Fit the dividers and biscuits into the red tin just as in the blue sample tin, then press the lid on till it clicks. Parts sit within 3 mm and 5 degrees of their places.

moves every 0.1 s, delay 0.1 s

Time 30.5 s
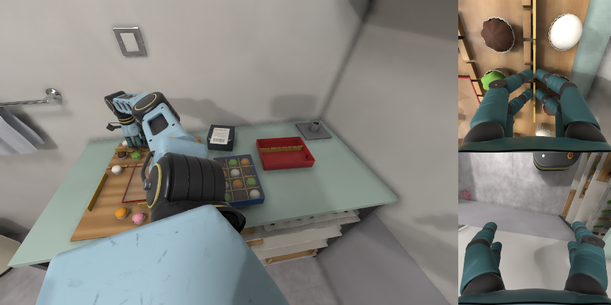C545 R618580221500600500464500593112t519434631i519566631m481566631r481434631e586536153 L393632396500600500484500599000t519507632i519491632m481491632r481508632e450561347 E570544

L500500499t500491495i500515492m500514493r500487493
L499497499t500489495i500517491m500516492r500484492
L500491499t500490495
L500479498
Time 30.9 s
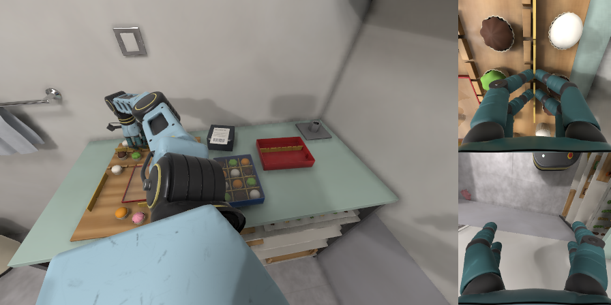C545 R618580222500600500464500593112t519434631i519566631m481566631r481434631e587536153 L393632396500600500484500599000t519507631i519493631m481493631r481507631e450561347 E570544

L501467498
L505458498
L513455498500499500500
L531463496
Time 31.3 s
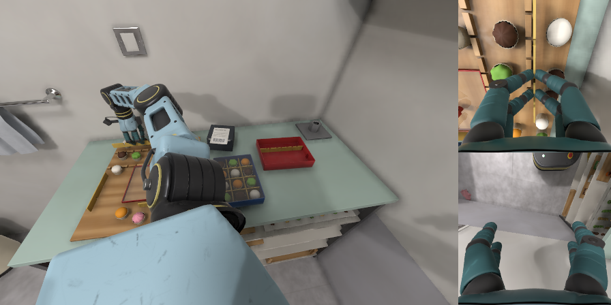C545 R618580221500600500464500593112t519434631i519566631m481566631r481434631e587536153 L394623396500600500484500599000t519506631i519493631m481493631r481507631e453555349 E570544

L550473494500500500500
L570484493
L583490492
L588494491498502499500
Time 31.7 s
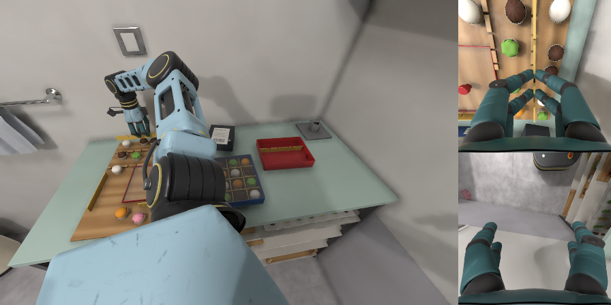C545 R618580221500600500464500593112t519434631i519566631m481566631r481434631e587536153 L407613395500600502483498598000t519506631i519493631m481493631r481507631e467537351 E570544

L588495491498502499500
L587496491
L587496491
L586497491499501499500
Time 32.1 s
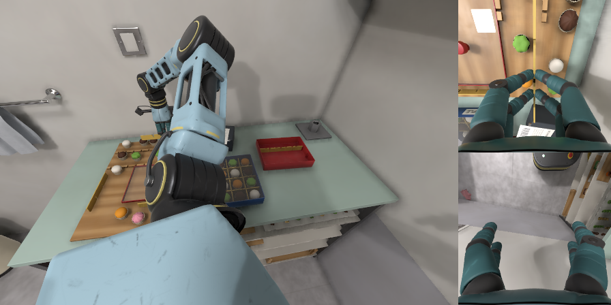C545 R618580221500600500464500593112t519434631i519566631m481566631r481434631e586536153 L435611393500600501484499599000t519506631i519493631m481493631r481507631e488523347 E570544

L585497491
L586498491499501499500
L586499491499501499500
L586500492e544497470
